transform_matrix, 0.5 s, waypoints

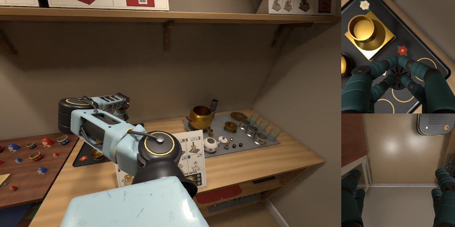R 329 -477 1206, 0 0 -100, 0 100 0, 112, tips 19 -66 131, 19 66 131, -19 66 131, -19 -66 131. L -149 754 944, -30 30 -91, 71 71 0, 0, tips 19 6 131, 19 -7 130, -19 -12 131, -19 12 131. Base. Head 78 36. Camera 68 86 1457, 17 79 -59, 98 -21 0
right matrix: -1.000 0.001 -0.001 0.329 0.001 1.000 0.001 -0.477 0.001 0.001 -1.000 1.206; gripper: 0.112; thumb: 0.019 -0.066 0.131; index: 0.019 0.066 0.131; middle: -0.019 0.066 0.131; ring: -0.019 -0.066 0.131
left matrix: -0.641 0.708 -0.296 -0.149 0.644 0.706 0.295 0.754 0.418 -0.002 -0.908 0.944; gripper: 0.000; thumb: 0.019 0.006 0.131; index: 0.019 -0.007 0.130; middle: -0.019 -0.012 0.131; ring: -0.019 0.012 0.131
base: 0.000 0.000 0.000
head: 1.362 0.625

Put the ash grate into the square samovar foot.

left matrix: -0.601 0.750 -0.278 -0.250 0.683 0.662 0.309 0.766 0.415 -0.004 -0.910 0.941; thumb: 0.019 0.005 0.130; index: 0.019 -0.004 0.129; middle: -0.019 -0.005 0.129; ring: -0.019 0.006 0.129
